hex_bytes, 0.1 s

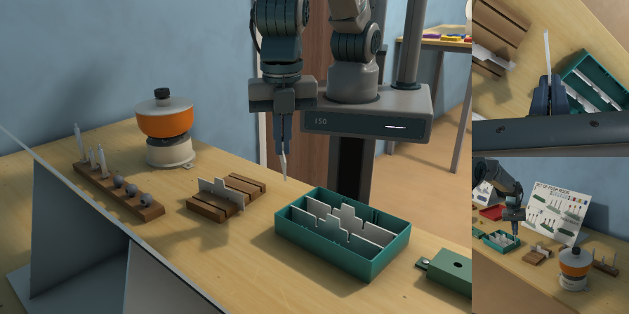R 67 280 626, 0 100 0, 100 0 -1, 2. Camera 410, -2 43 90, 100 5 0

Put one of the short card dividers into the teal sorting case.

7A78568047FD81C8E5FF5
